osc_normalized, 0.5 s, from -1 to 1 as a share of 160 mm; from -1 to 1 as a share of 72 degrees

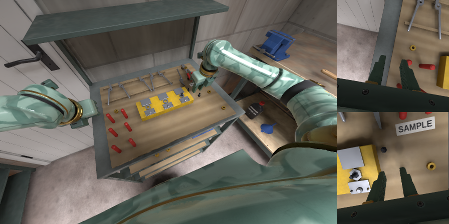R 494 -314 69, 19 3 -98, 10 -99 -1, 28. L 474 168 121, 50 2 -87, 5 -100 0, 30. Base. Camera 156 -26 483, 52 -20 -83, -36 -93 0

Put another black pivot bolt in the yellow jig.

[-0.008, -0.113, -0.045, -0.005, 0.004, -0.031, 0.49, 0.000, 0.000, 0.000, 0.000, 0.000, 0.000, 0.46, 0.000, 0.000, 0.000]
